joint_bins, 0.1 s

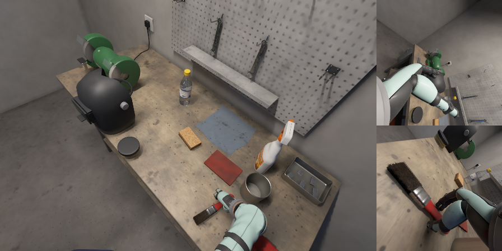R joints 6 58 17 45 113 -81 -67, 349 -668 13, 10 -12 -99, 84 54 2, 37, tips 12 14 104, 18 65 105, 3 63 105. L joints 80 50 -66 138 41 -97 -129, 437 -6 421, 54 -83 15, -79 -43 43, 81, tips 13 10 103, 18 -89 104, 3 -89 105. Torso joints 373. Camera 143 -479 765, 61 -5 -79, 1 -100 8

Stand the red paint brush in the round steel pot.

128 128 128 128 128 128 128 90 128 128 128 128 128 128 128 126 128 128 128 128 128 128 128 128 255 128 128 128 128 128 128 128 128 128 128
